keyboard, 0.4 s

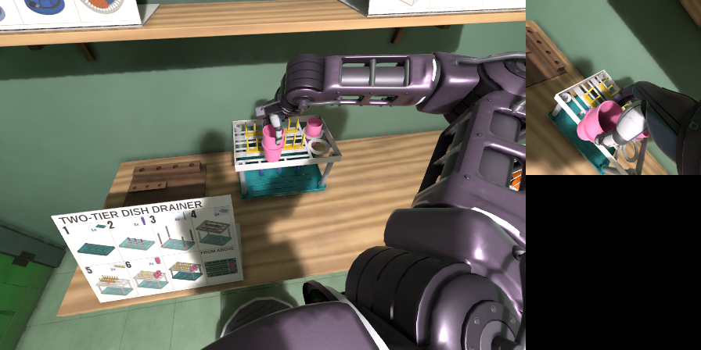R 26 329 406, 0 100 0, -32 0 95, 50, tips 13 4 105, 20 66 105, 5 67 105, -8 36 47, -18 35 43. Base. Camera 678, 0 78 62, 100 0 0

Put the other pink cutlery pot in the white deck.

> x15 thumb -2 -1 0 B -13 -3 -6.1
